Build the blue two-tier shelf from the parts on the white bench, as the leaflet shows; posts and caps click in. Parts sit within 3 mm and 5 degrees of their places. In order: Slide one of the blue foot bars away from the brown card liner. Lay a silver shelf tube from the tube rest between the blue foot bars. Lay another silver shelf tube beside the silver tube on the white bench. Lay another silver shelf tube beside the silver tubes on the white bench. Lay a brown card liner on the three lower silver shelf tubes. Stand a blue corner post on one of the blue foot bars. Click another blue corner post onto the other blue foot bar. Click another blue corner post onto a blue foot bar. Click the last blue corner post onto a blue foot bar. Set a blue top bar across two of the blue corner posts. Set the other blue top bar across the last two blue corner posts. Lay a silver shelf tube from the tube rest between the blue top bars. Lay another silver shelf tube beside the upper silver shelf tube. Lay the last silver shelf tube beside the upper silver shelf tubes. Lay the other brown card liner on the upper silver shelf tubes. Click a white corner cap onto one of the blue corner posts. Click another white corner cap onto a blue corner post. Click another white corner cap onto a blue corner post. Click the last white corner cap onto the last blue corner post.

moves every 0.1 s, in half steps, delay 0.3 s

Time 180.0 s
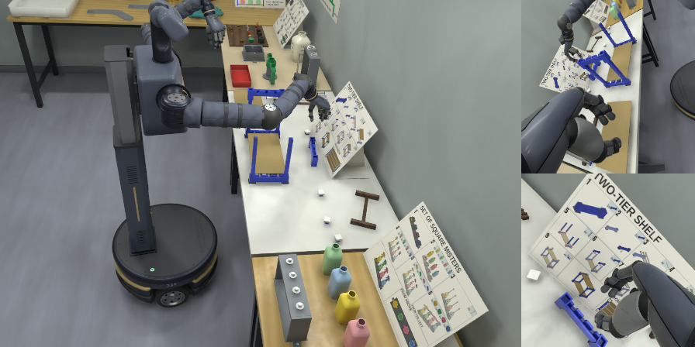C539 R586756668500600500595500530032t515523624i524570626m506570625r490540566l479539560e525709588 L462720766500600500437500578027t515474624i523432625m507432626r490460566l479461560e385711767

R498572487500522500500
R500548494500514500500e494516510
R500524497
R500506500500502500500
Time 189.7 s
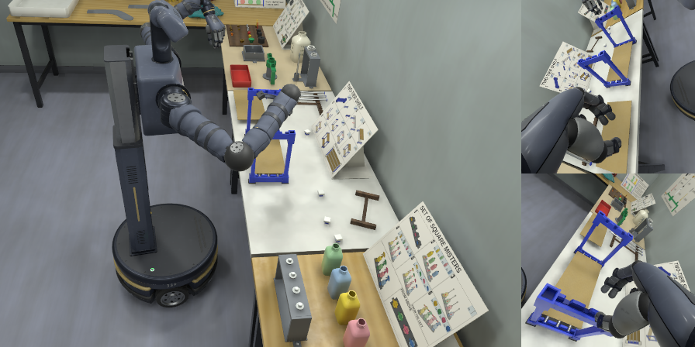C539 R537728613497600506503494600028t515525624i524569625m506568625r490540565l479539559e500705522 L462720766500600500437501578027t515474624i523432625m507432626r490460566l479461560e385711767

R572534558505528497500t501508498i499495499m500496499r500500498l500501498e532506542
R570536556504526495500t500502500i500498500m500499500r500500501l500500501e531510543
R570540556502524494500t500506499i500497500m500497499r500500499l500500499e533510550
R569540552500520494500t499498500i500501500m500500501r500500501l500500501
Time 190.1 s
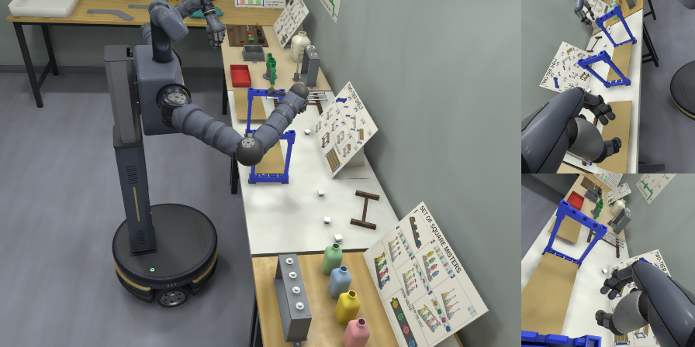C539 R553732626499599512521488597024t515528624i524566625m506566625r490540565l479539559e508707531 L463720766500600500437500578027t515474624i523432625m507432626r490460566l479461560e385711767

R563538547500514497500t500505499i500497499m500496499r500500499l500500499
R546530535500508497500t500497501i500501500m500500501r500500501l500500501
R530520521t500497501
R515510508i500501501
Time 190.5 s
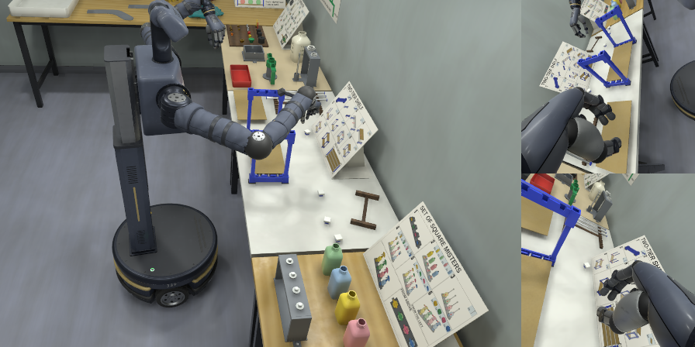C539 R568740638504599513536487592017t515532623i524564625m506564625r490540565l479539559e515708542 L462720766500600500437500578027t515474624i523432625m507432626r490460566l479461560e385711767

Rm500501500
R500502500
hold
hold
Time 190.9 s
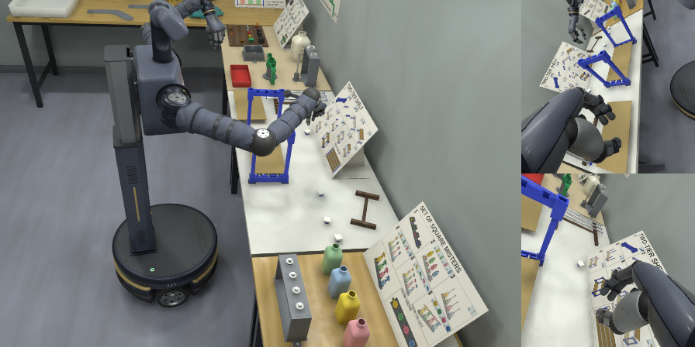C539 R574743642505599513538486591019t515530624i524565625m506564626r490540566l478539560e519710549 L462720766500600500437500578027t515474624i523432625m507432626r490460566l479461560e385711767

hold
B500500505
B500500519
B500500537
R499498504 L496502505 B500500551
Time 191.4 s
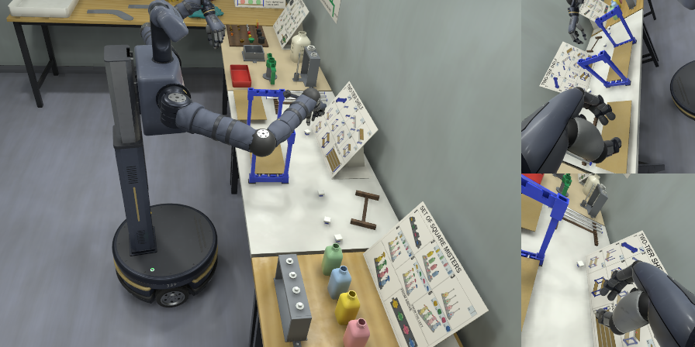C539 R574744642505599513538486591020t515529624i524564626m506564625r490540566l478539560e519711549 L462720766500600500437501578027t515474624i523432625m507432626r490460566l479461560e385711767

R498498506 L495502503 B500500555
B500500549
B500500535
B500500517
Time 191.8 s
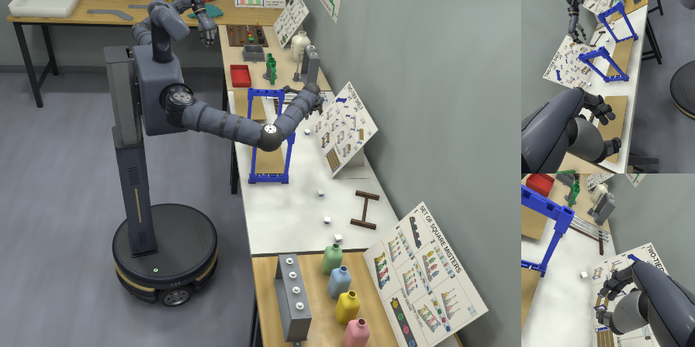C539 R572744658504599513529486595020t515529624i524564626m506564625r490540566l478539560e526711560 L449720770500600500430500571027t515474624i523432625m507432626r490460566l479461560e372711764

R502502494 L504498498 B506500510
R502500494 L504498498 B516500519
R503502503 B528501536
L505504507 B539502550
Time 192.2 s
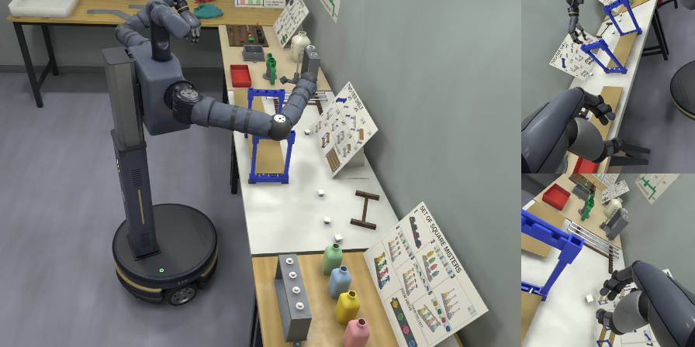C539 R567743676502599513518486597020t515529624i524564626m506564625r490540566l478539560e533710574 L433720773501600500422501563027t515474624i523432625m507432626r490460566l479461560e357711759

R502504510 L501504508 B546502559
B550503564
R500500500 B552503567
B550503563
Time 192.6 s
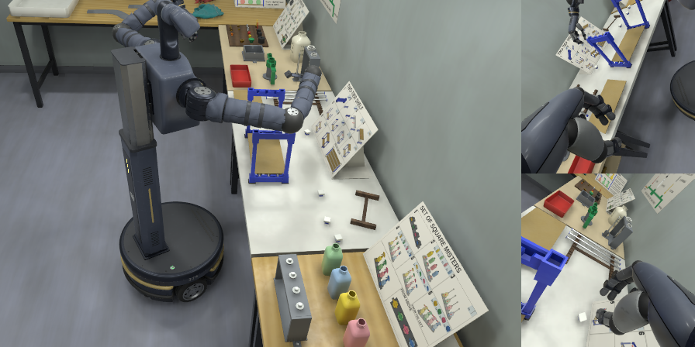C539 R571743692501599514510486598020t515529624i524564626m506564625r490540566l478539560e549711592 L429719778501600500417500556027t515474624i523432625m507432626r490460566l479461560e355711758

R499500502 B544502556
B536502546
R498496496 B525501533
R498496493 L498498493 B513500517
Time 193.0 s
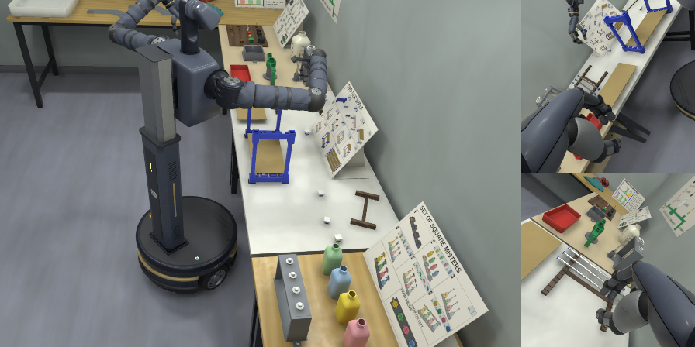C539 R575744740498599514488486598020t515529624i524564626m506564625r490540566l478539560e573711632 L417720793500600500407500537027t515474624i523432625m507432626r490460566l479461560e349711756

R501496490 L501498493
hold
L500498497
hold
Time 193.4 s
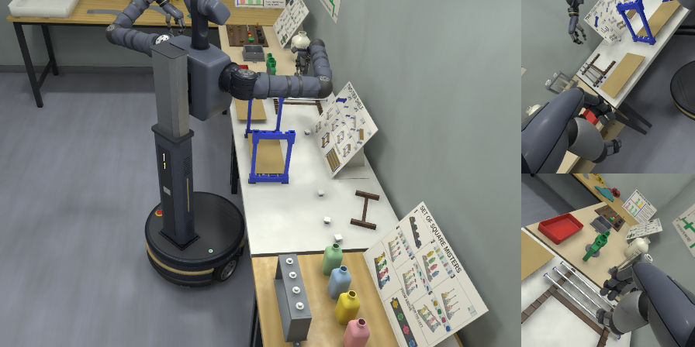C539 R573744763497599513478487597020t515529624i524564626m506564625r490540566l478539560e582711655 L411720799501600500404501527027t515474624i523432625m507432626r490460566l479461560e347711754

hold
hold
hold
hold
